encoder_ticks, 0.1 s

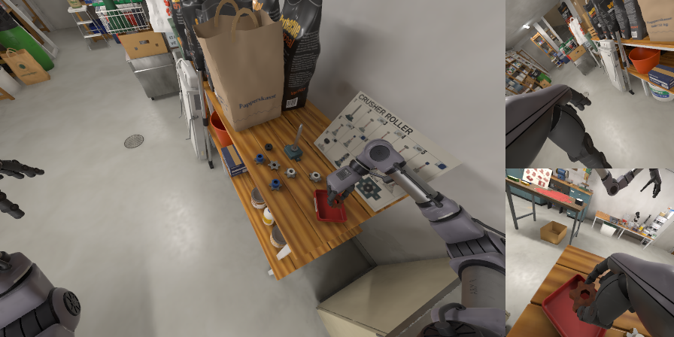R joints 5 64 108 103 -98 -56, 352 -413 81, -24 -2 -97, 10 99 -4, 22, tips 15 22 124, 23 72 126, 5 45 63, -12 43 55, -28 41 51. L joints 54 27 96 28 -113 3, 592 425 310, 0 0 -100, -100 0 0, 96, tips 15 12 123, 26 -105 124, 5 -106 125, -16 -106 122, -40 -102 103. Torso joints 801. Base. Camera 226 -25 682, 52 -20 -83, -36 -93 0
2100,2772,3280,3224,936,1410,22,15,22,124,23,72,126,5,45,63,-12,43,55,-28,41,51,2667,2354,3143,2366,763,2083,96,15,12,123,26,-105,124,5,-106,125,-16,-106,122,-40,-102,103,801,0,0,2048

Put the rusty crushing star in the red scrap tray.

2101,2764,3276,3216,933,1409,6,20,50,116,21,42,115,5,45,62,-12,43,55,-28,41,51,2667,2354,3143,2366,763,2083,96,15,12,123,26,-105,124,5,-106,125,-16,-106,122,-40,-102,103,801,0,0,2048
